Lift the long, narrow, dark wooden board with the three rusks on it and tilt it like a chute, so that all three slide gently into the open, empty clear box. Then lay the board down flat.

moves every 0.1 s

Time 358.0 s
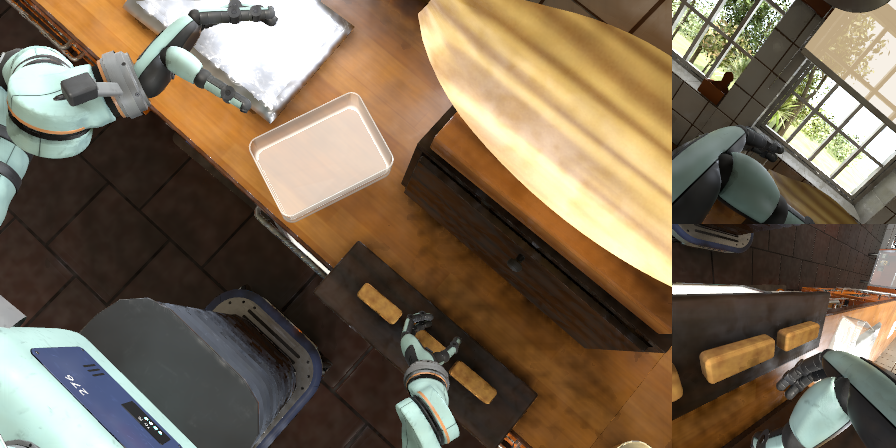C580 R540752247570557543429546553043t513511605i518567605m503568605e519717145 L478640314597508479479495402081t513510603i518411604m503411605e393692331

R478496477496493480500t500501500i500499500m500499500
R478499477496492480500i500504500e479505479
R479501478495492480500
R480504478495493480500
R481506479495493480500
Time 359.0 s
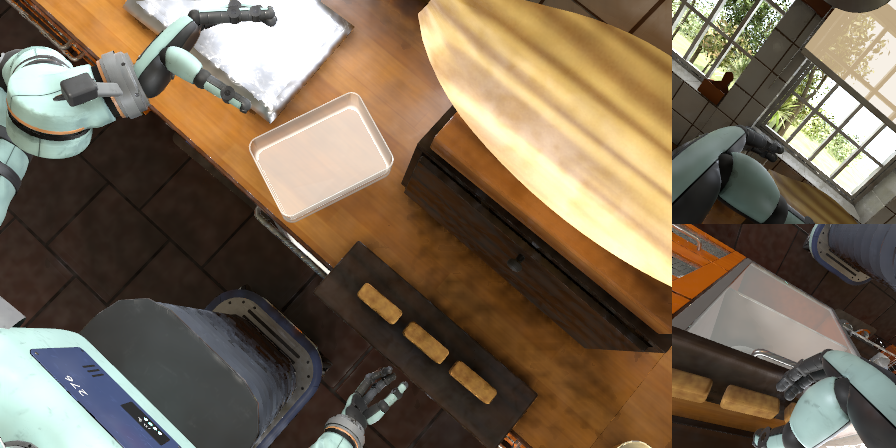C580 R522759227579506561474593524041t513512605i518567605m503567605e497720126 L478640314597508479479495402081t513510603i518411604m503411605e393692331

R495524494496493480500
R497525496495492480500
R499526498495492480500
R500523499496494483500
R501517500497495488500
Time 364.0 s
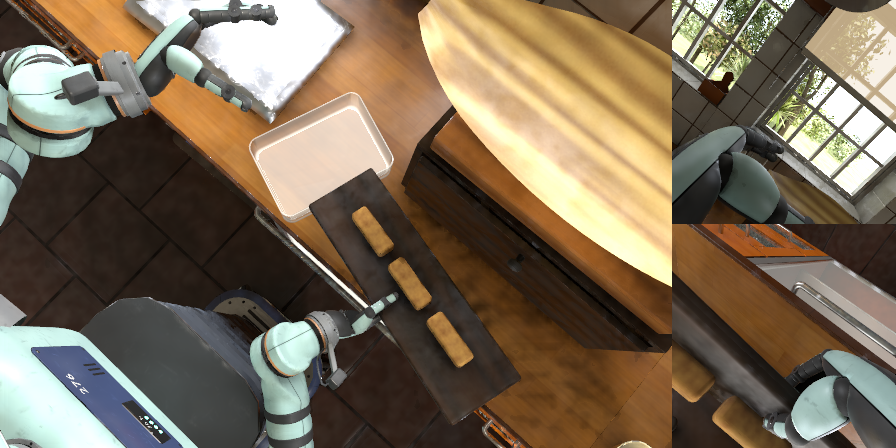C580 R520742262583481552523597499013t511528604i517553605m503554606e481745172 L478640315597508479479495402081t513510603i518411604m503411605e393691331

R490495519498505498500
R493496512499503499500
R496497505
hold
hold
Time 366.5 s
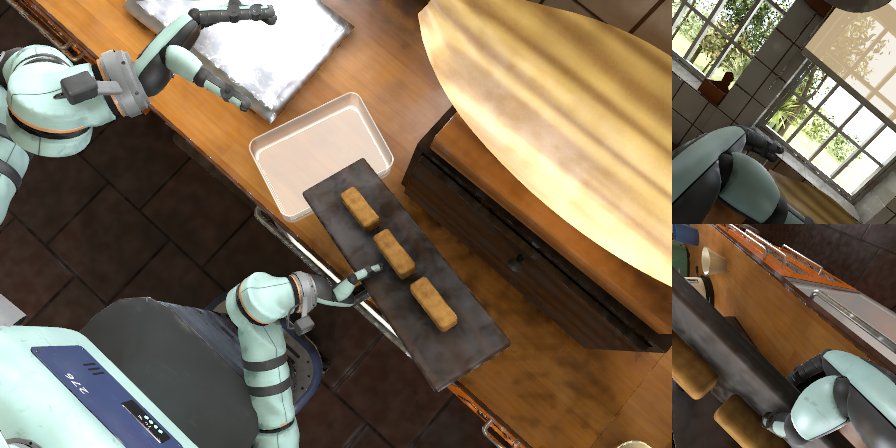C580 R515739272584481551538588471013t513528604i517553605m503553605e475745189 L478640315597508479479495402081t513510603i518411604m503411605e393692331

R499494500498500498500
R498494500498500498500
hold
R499495500499500499500
R499495500499500499500
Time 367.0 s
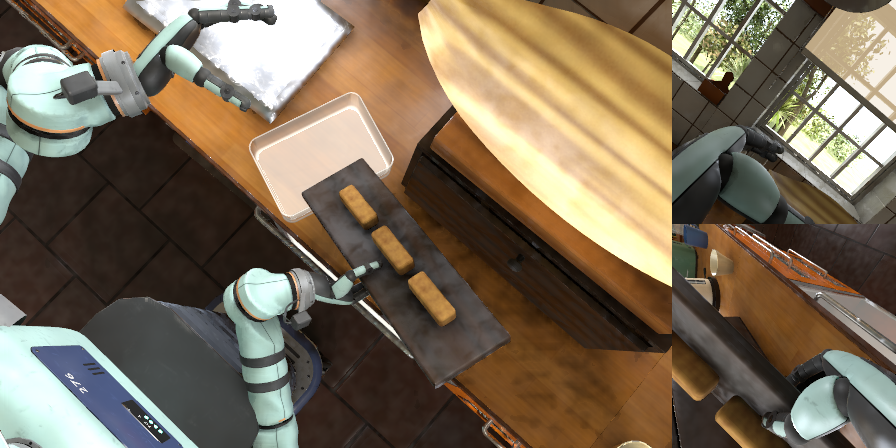C580 R514737272584481551539586467013t513528604i517553605m503553605e475745191 L478640315597508479479495402081t513510603i518411604m503411605e393692331

R499495499499500498500
R499496499
hold
R500497499
hold
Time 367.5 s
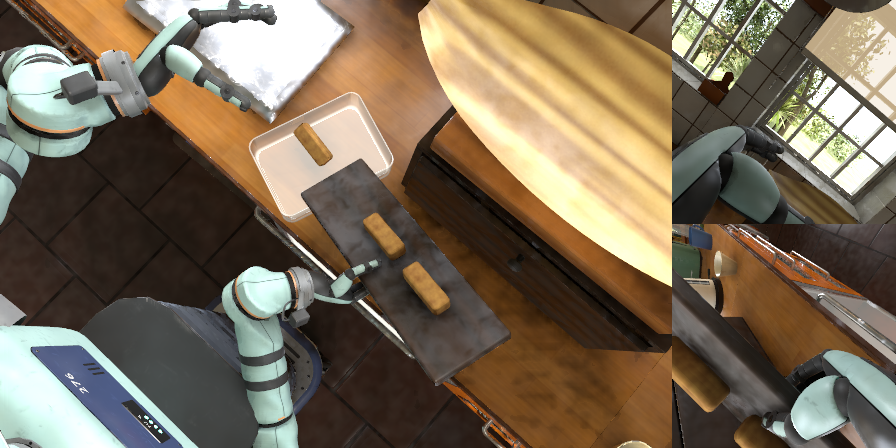C580 R514737273583481552540585466013t513528604i517553605m503553605e475745191 L478640315597508479479495402081t513510603i518411604m503411605e393692331

hold
hold
hold
hold
hold
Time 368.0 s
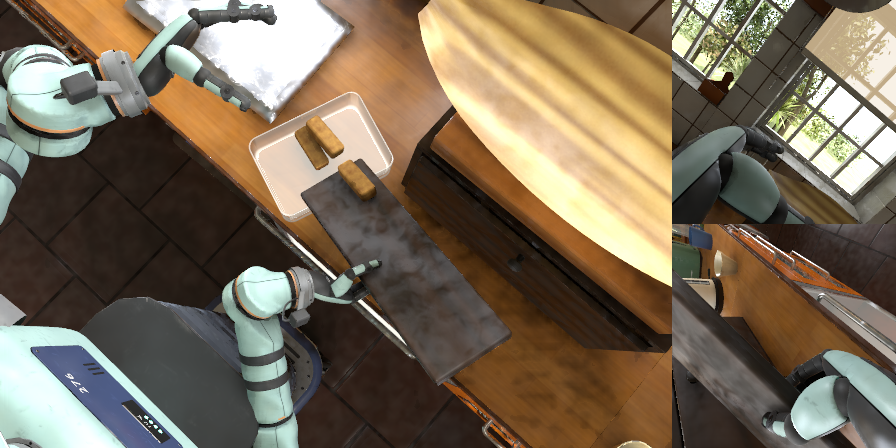C580 R514737273583481552540585466013t513528604i517553605m503553605e475745191 L478640315597508479479495402081t513510603i518411604m503411605e393692331

hold
R500498498
Rt501523490i500483493
hold
hold
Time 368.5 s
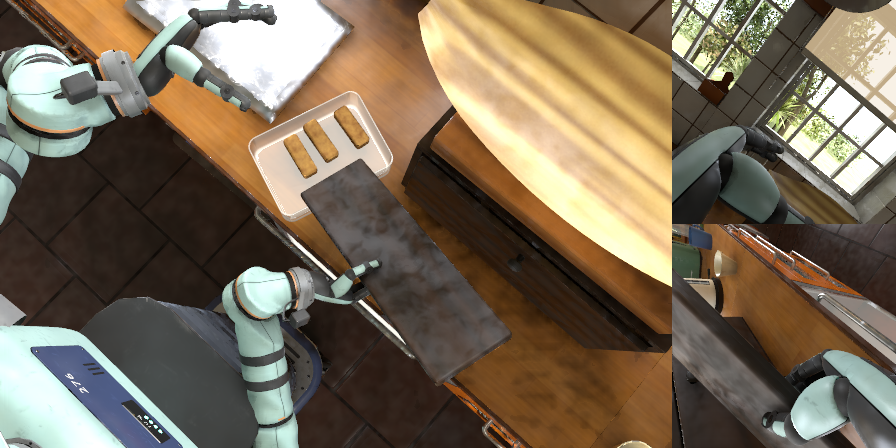C580 R514737273583481552540585466013t513528604i518553605m503553605e475745191 L478640315597508479479495402081t513510603i518411604m503411605e393692331

R500497497503500502500
R501496496507500504500
R502496494510499506500
R503496491513498507500
R506497487514496508500
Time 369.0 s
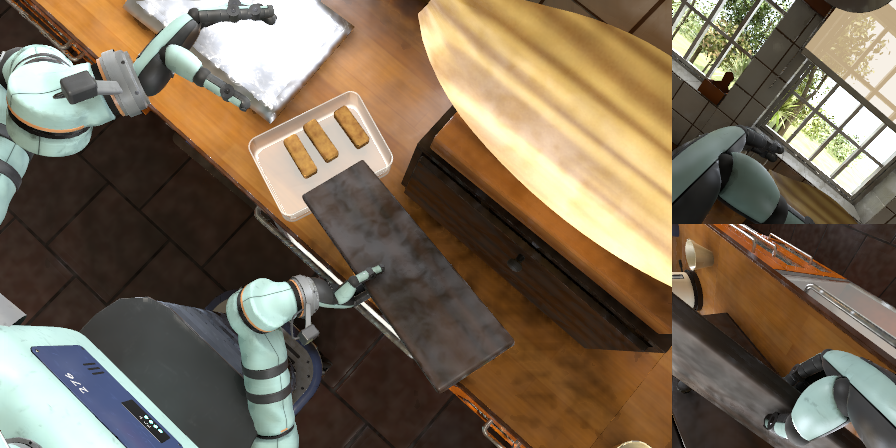C580 R515736270584481551531593482013t511528604i519552605m504555606e475745187 L477640315597508479479495402081t513510603i518411604m503411605e393692331

R508499482515495509500
R512501474514493509500
R515504467512490508500
R517507462509488505500
R518510459506488503500t505523491i498484494
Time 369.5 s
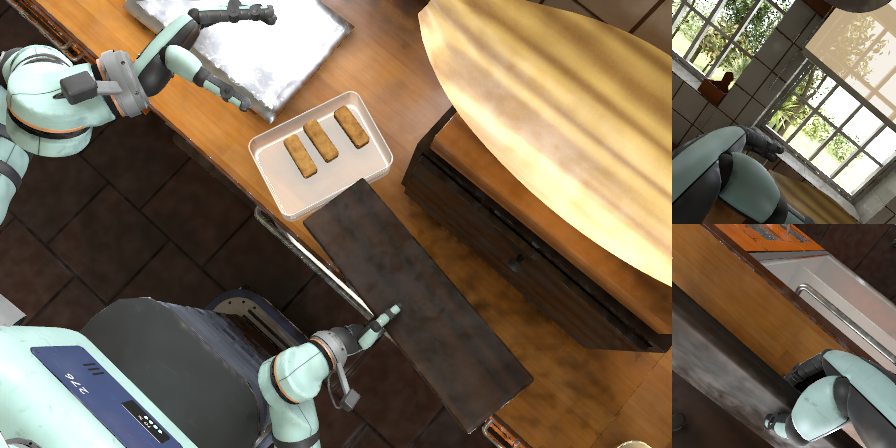C580 R523740254577482561517598507013t511528604i519552605m504555606e485743162 L478640314597508479479495402081t513510603i518411604m503411605e393692331

R517516461503489502500
R515523465502490501500
R512530472502492500500
R508535477501494500500
R505537482501496500500
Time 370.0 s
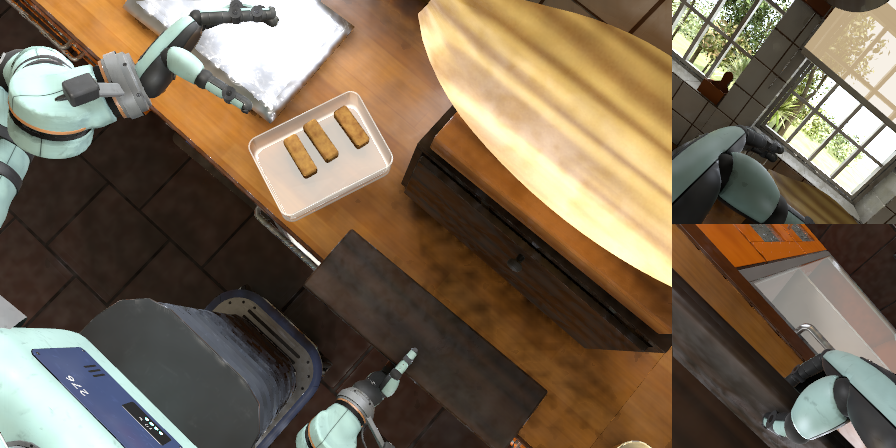C580 R529756238567482572513598513013t513528604i517553605m503554605e497728136 L478640314597508479479495402081t513510603i518411604m503411605e393692331

R503537487501497500500
R501531491
R500523495
R500516499
R501512502500500500500
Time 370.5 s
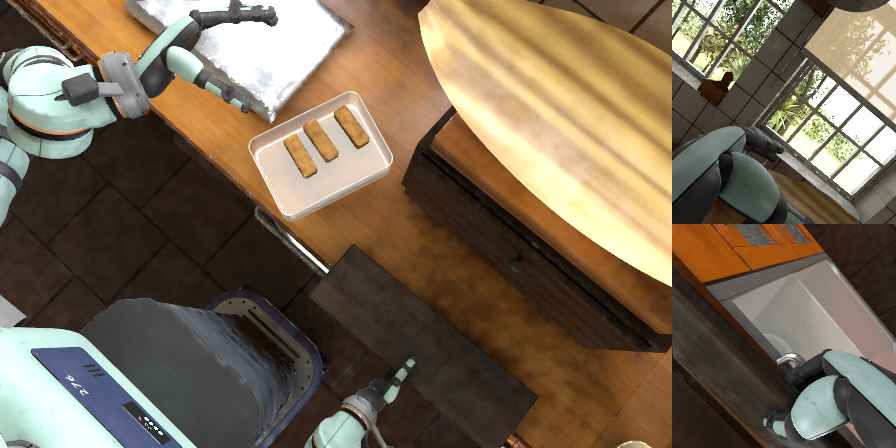C580 R530771235565481573513598514013t513528604i517553605m503554605e494728135 L478640314597508479479495402081t513510603i518411604m503411605e393692331

R502509503
R502506504
R502503503
R502500502
R501499501
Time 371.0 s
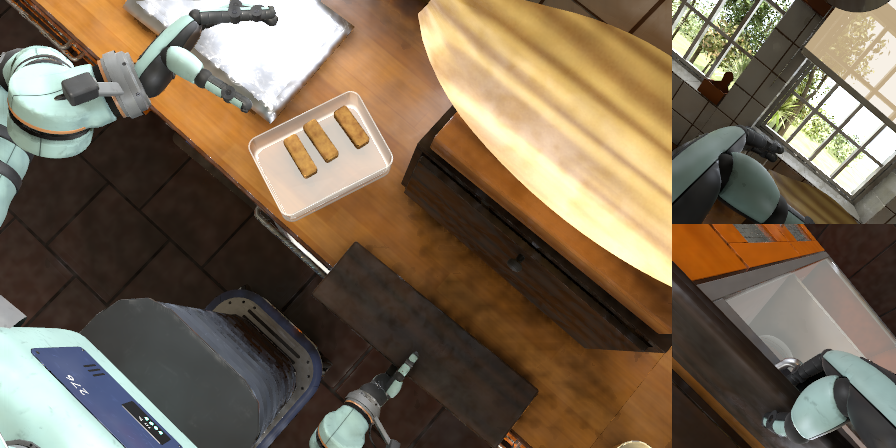C580 R532775237565481573513598514013t513528604i517553605m504554605e494730138 L478640314597508479479495402081t513510603i518411604m503411605e393692331

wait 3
R499499500t502518493i500487496m500493498
Rt500506498i500496499m500497499
Rt500499500i500501500m500501500
Ri499502500m500502500
Rt500499500i500502500m500502500
Rt500499500i500503500m500503500
Rt500494500i500506500m500506500
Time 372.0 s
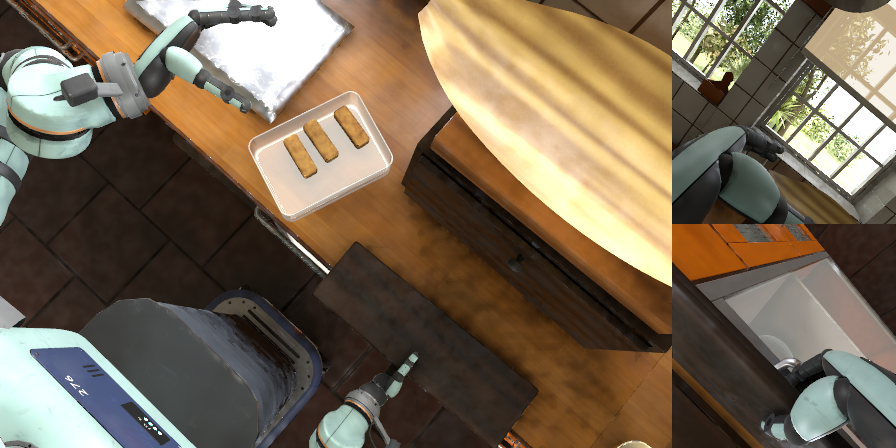C580 R532775237565481573513598514019t513524605i518555605m503556605e494730138 L478640314597508479479495402081t513510603i518411604m503411605e393692331

Rt500493500i500508500m500507500
Rt500495500i500508500m500506500
Rt500498500m500504500
R499499499500500501500t500498500i500507501m500505500
R492498491500499502500t500494500i500511500m500509500
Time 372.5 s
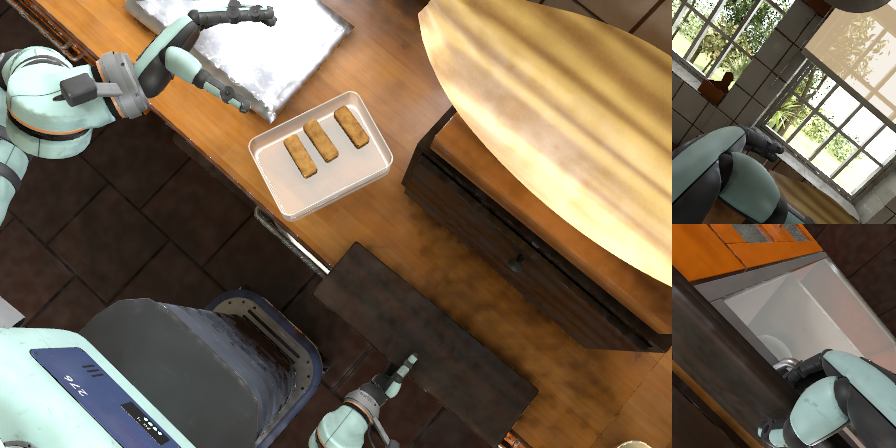C580 R531775237566482573512598514033t513518605i518565605m503564605e494730138 L478640314597508479479495402081t513510603i518411604m503411605e393692331

R484497482499499504500i500511500m500505500
R480495477498497511500i500501500m500501500
R480493476497494519500i500496500m500498500
R485491482497492524500i500494500m500498500
R492489489497492526500
